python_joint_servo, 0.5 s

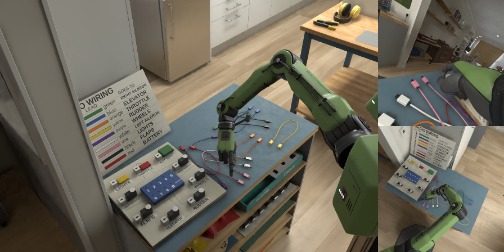R joints -48 109 89 59 58, 381 -364 917, -1 31 -95, 27 92 30, 0, tips 33 79 94, 29 110 121, 5 41 64, -10 38 59. Torso joints 678. Base. Camera 562 558 1941, -3 -75 -66, -100 7 -4
arm.servo_j([-0.837, 1.899, 1.552, 1.026, 1.005])
arm.gripper.move(0.000)
arm.move_thumb(0.033, 0.079, 0.094)
arm.move_index(0.029, 0.110, 0.121)
arm.move_middle(0.005, 0.041, 0.064)
arm.move_ring(-0.010, 0.038, 0.059)
torso.move(0.678)
base.move(0.000, 0.000, 0.000)

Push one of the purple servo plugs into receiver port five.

arm.servo_j([-0.811, 1.925, 1.602, 0.920, 1.039])
arm.move_thumb(0.033, 0.078, 0.095)
